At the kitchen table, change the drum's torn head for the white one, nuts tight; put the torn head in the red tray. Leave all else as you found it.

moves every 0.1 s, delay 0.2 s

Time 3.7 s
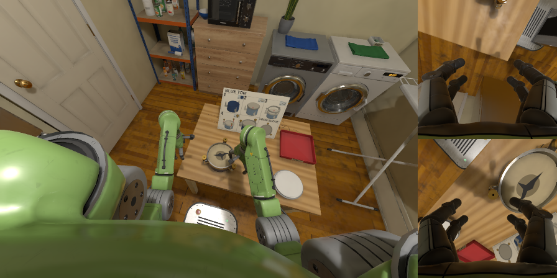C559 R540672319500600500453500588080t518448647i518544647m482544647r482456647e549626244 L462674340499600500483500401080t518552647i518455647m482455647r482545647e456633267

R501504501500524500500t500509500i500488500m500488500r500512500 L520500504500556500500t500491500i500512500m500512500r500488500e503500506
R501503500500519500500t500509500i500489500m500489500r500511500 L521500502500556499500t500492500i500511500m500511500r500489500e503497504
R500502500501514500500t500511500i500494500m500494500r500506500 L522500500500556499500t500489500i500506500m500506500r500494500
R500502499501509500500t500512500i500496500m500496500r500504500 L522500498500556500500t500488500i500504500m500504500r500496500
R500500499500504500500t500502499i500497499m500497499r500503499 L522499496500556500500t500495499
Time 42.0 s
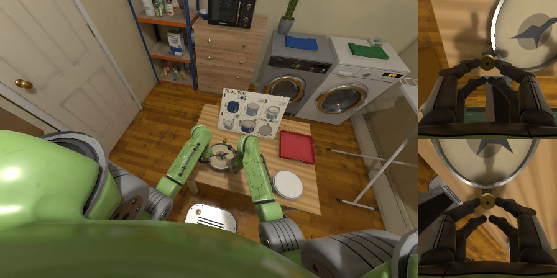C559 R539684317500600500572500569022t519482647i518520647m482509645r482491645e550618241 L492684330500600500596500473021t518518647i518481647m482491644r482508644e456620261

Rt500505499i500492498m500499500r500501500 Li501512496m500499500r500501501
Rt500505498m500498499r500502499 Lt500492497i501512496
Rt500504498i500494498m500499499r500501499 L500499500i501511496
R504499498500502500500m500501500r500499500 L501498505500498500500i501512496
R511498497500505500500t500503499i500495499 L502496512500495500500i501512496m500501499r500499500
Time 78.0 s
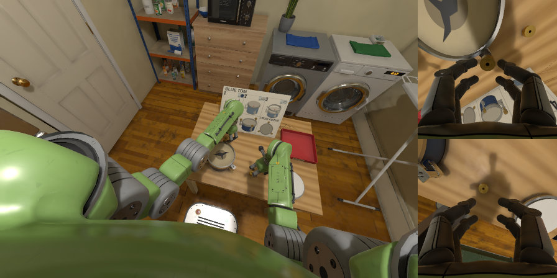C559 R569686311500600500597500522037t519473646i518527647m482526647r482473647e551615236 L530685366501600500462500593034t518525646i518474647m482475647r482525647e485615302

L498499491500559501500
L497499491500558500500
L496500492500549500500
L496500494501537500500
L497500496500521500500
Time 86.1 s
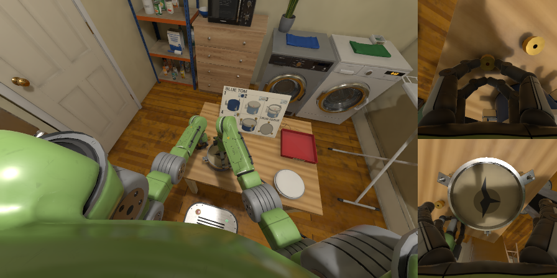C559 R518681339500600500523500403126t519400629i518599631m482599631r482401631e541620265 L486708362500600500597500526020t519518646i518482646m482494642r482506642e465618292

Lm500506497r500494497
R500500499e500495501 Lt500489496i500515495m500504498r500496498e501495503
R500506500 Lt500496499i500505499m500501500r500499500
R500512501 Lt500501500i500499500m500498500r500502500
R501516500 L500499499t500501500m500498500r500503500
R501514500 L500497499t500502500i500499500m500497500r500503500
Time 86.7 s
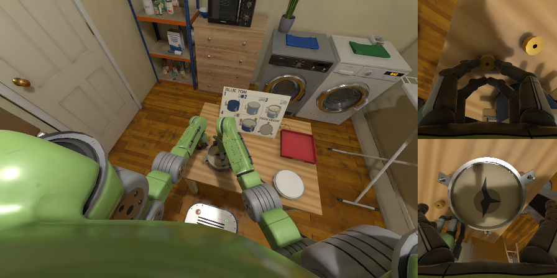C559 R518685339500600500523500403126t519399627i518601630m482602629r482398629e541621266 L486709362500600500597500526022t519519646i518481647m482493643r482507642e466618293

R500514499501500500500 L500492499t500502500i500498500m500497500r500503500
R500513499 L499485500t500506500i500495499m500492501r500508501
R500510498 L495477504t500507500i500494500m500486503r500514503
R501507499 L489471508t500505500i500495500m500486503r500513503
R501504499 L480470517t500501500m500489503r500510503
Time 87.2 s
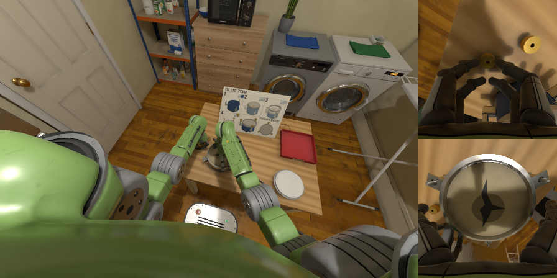C559 R518692339500600500523500403126t519399627i518601630m482602629r482398629e541624265 L486705362500600500597500526031t519524646i518477646m482487643r482513643e465616292

L472472525r500506502
L470475527m500497501
L472478523
L480484517m500499500r500501500
L487489510
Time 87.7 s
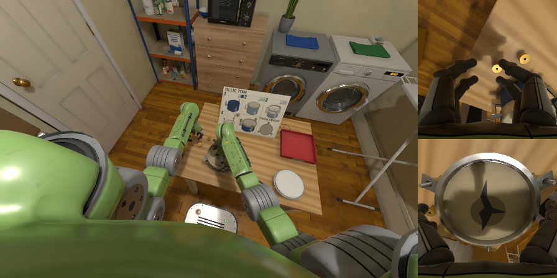C559 R518694339500600500523500403126t519399627i518601630m482602629r482398629e541624265 L473691373501600500597499526037t519527646i518473647m482474646r482526647e461610299

L494494503
L499497500
hold
hold
hold
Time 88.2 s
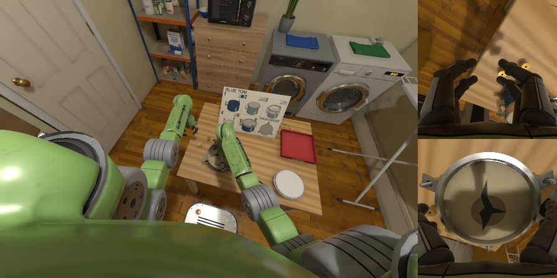C559 R518694339500600500523500403126t519399627i518601630m482602629r482398629e541624265 L469687377500600500597500526037t519527646i518473647m482473646r482527647e460608302

R500499499
Rt500506505i500493504m500494504r500507504
Rt500511509i500488508m500488508r500513508
Rt500511509i500487509m500488508r500513509
Ri500493504m500489507r500507505
Rt500505504i500503498m500502499r500498499
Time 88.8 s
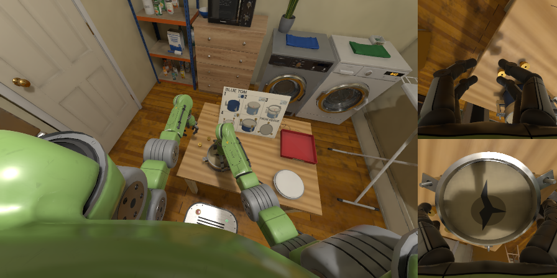C559 R518694339500600500523500403126t519407634i518593635m482594634r482407634e541624265 L469687377500600500597500526037t519527646i518473647m482473646r482527647e460608302

Rt500506503i500494503m500495502r500512506
Rt500514506i500482509m500483508r500524510
Rt500519508i500469513m500471512r500534512
Rr500531511
Ri500469513m500471512
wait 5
R501499498
R501497498
R501495498
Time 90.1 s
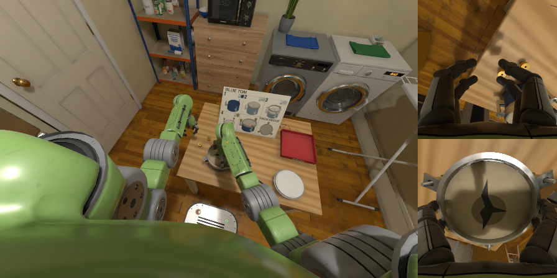C559 R518693339500600500523500403126t519412637i518591636m482591636r482412637e541624265 L469687377500600500597500526037t519527646i518473647m482473646r482527647e460608302

R500490499t499516506i500469512m500471512r500529510
R500486499
R500484499
R500484499
R500486500
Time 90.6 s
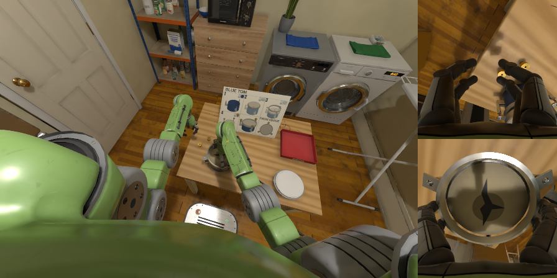C559 R518689339500600500523500403126t519412637i518591636m482590636r482412637e541623265 L469687377500600500597500526037t519527646i518473647m482473646r482527647e460608302

R500492499
hold
hold
hold
R506497499500497500500
R513496500500494500500
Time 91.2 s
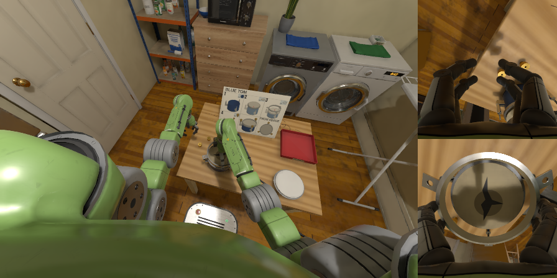C559 R518685339500600500523500403126t519412637i518591636m482590636r482412637e541622265 L469687377500600500597500526037t519527646i518473647m482473646r482527647e460608302

R523495501500489500500
R532494502500484500500
R542495503500478500500
R549497504500475500500t500516507i500468512r500529511
R552499504500473500500
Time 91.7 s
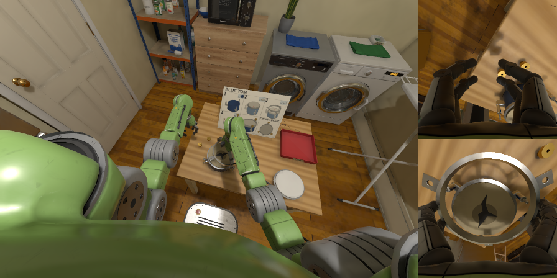C559 R532683340500600500546500411126t519412637i518590636m482590636r482412637e546620264 L469687377500600500597500526037t519527646i518473647m482473646r482527647e460608302

R552500504500472500500
R552503503501473499500
R551507504501474499500
R546518503500475499500
R541528503500478499500
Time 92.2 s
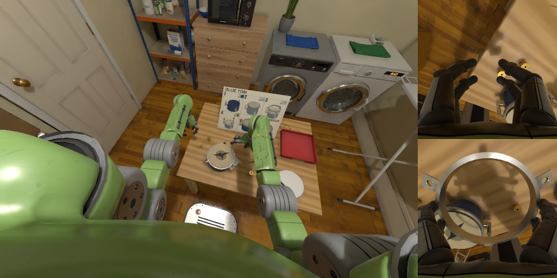C559 R559685343499600500583501444126t519412637i518590636m482590636r482411637e553618266 L469687377500600500597500526037t519527646i518473647m482473646r482527647e460608302

R538534502500480499500
R536536503501481499500
R531536502501484499500
R524534501501487499500
R514528500501492500500
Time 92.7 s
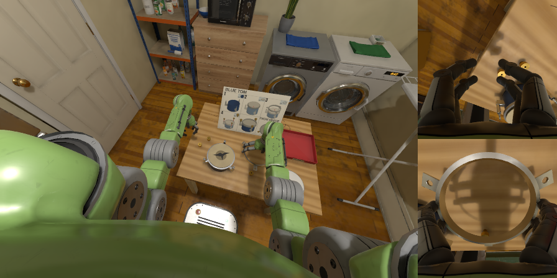C559 R579703345500600499598500478126t519412637i518590636m482590636r482411637e561621273 L469687377500600500597500526037t519527646i518473647m482473646r482527647e460608302

R505522500e505500509
R501514500
R499507499501500499500
R499502499
hold
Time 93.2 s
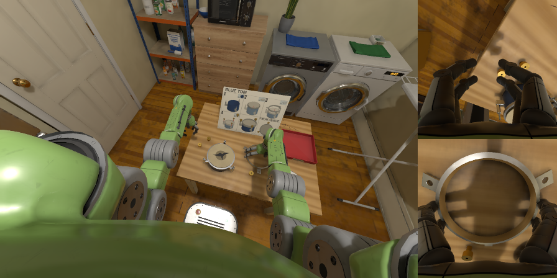C559 R583714345500600499599500486126t519412637i518590636m482590636r482411637e563622277 L469687377500600500597500526037t519527646i518473647m482473646r482527647e460608302

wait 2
Rt500507504i500484508m500486507r500514507
Rt500501500i500500501m500500501r500500501
R500499499t500499499i500501499m500501499r500499499
R500497499t500499499i500501499m500501499r500499499
R500492499t500498498i500501498m500501498r500499498
R499485498501501500500t500497498i500503498m500503498r500497498
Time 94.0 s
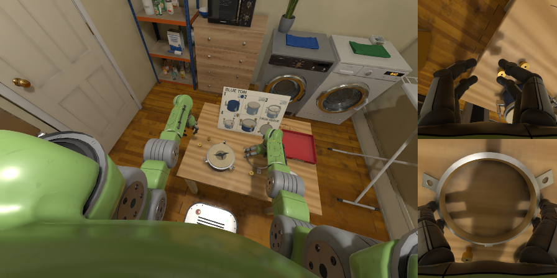C559 R583714345500600500599500486126t519410635i518592635m482592635r482409636e563622277 L469687377500600500597500526037t519527646i518473647m482473646r482527647e460608302

R494475498501503500500t500491493i500510494m500510493r500490494
R486468497500507500500t500491493r500490494
R476464497499513500500m500507496r500492495
R466463496499518501500
R460464495499521501500
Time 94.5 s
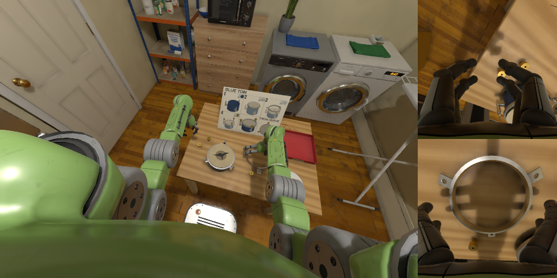C559 R579703345500600501598500478126t519401628i518602629m482599631r482401631e560620271 L468687377500600500597500526037t519527646i518473647m482473646r482527647e460608302

R457468494499523501500
R453477494499525501500t499499500
R449485494499527501500
R446491494499528501500
R446493494500528500500
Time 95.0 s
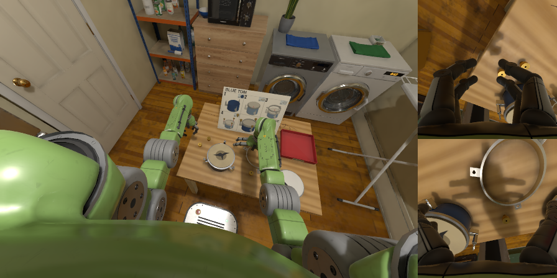C559 R557687343500600501581500441126t519399627i518602629m482603629r482398629e552619265 L469687377500600500597500526037t519527646i518473647m482473646r482527647e460608302

R446495494500528501500
R448496494500528501500
R454497494500525501500
R462498495500521501500
R473499496500515501500
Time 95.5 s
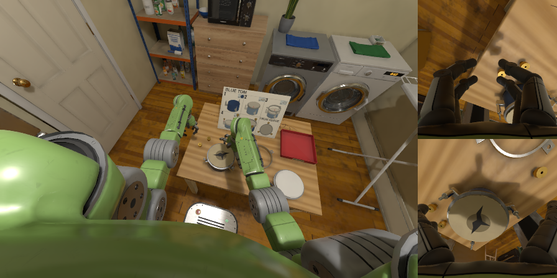C559 R529684340500600501541501409126t518399627i518602629m482603629r482398629e544621263 L469687377500600500597500526037t519527646i518473647m482473646r482527647e460608302

R483499497500509501500
R492499498500504501500
hold
hold
hold
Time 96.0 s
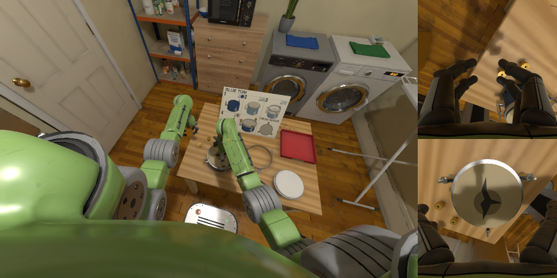C559 R518684339500600501521501402126t518399627i518602629m482603629r482398629e541622264 L469687377500600500597500526037t519527646i518473647m482473646r482527647e460608302

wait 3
R501500499
hold
R501499499
hold
R501501499e500493502 Le500494502
R500508499e499495503
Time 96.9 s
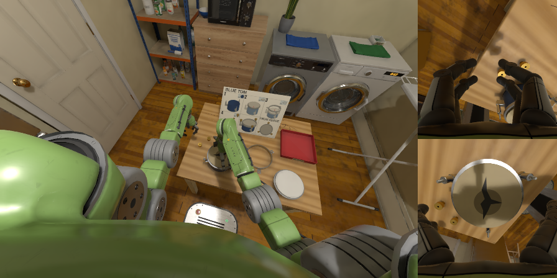C559 R518684339500600501522501402126t518399627i518602629m482603629r482398629e541622264 L469687377500600500597500526037t519527646i518473647m482473646r482527647e460608302

R500516499499500500500e499502504 Le500497502
R501521499
R500519500
R500516499
R501514498
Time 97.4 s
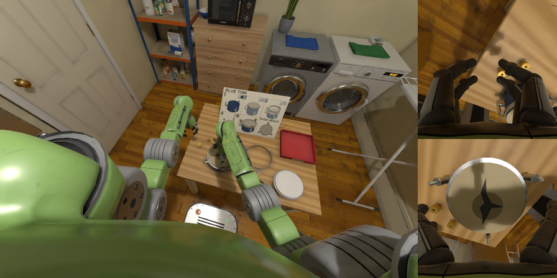C559 R519692339500600499522499402126t518399627i518602629m482603629r482398629e541623266 L469688377500600500597500526037t519527646i518473647m482473646r482527647e460608302

R500510499
R500507499
R501504499
R501501499
hold
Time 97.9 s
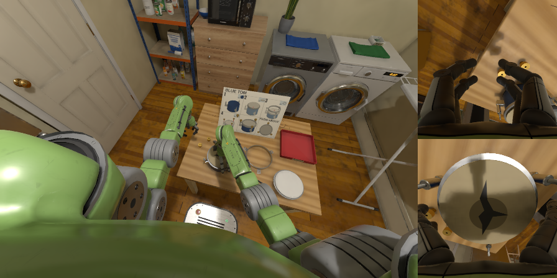C559 R518698339500600500522500402126t518399627i518602629m482603629r482398629e541625266 L469688377500600500597500526037t519527646i518473647m482473646r482527647e460608302

hold
Rt500506504i500493504m500493504r500507504
R500500498t500511509i500487508m500487508r500513508
Rt500511509i500487508m500488507r500513508
Rt500510508i500489507m500489507r500505503
Rt500505504i500498501m500497502
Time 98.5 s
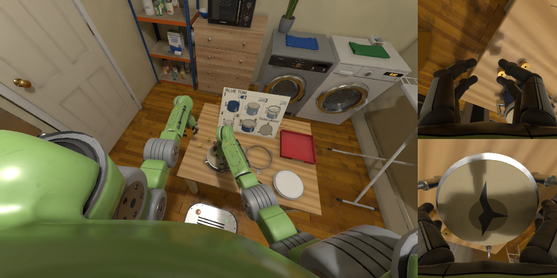C559 R518699339500600500522500402126t518408635i518592635m482592635r482409636e541625266 L469688377500600500597500526037t519527646i518473647m482473646r482527647e460608302

Rt500503501i500493504m500492504r500507504
Rt500510504i500482508m500481508r500520509
Rt500518508i500469512m500469512r500531512
Rt500520509i500468512m500468512r500533512
hold
Rt500519508
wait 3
R501497499
R501491499
R501480499
